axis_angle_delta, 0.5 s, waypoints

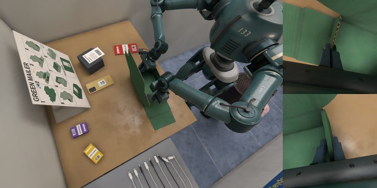R 510 -100 41, 57 3 -82, 4 -100 -1, 16. L 493 116 48, 12 2 -99, 13 -99 0, 2. Base. Camera 708 345 766, -20 -36 -91, -94 33 7

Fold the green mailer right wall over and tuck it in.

right position: 0.0 -0.1 -0.4; rotation: -0.88 0.30 -0.37 1.0; gripper: 0.9
left position: 0.1 0.0 -0.1; rotation: -0.67 -0.32 0.67 0.1; gripper: 0.3
base: 0.0 0.0 0.0
